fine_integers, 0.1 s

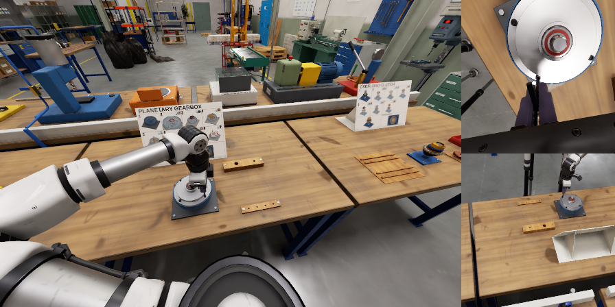R 560 164 131, 1 0 -100, 98 20 1, 5. Base. Camera 252 13 607, 72 12 -68, 16 -99 0
56035,16385,13131,19782,24294,34,457,0,0,0

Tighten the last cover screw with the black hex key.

56063,16389,13136,19835,24266,-2,0,12,-1,0
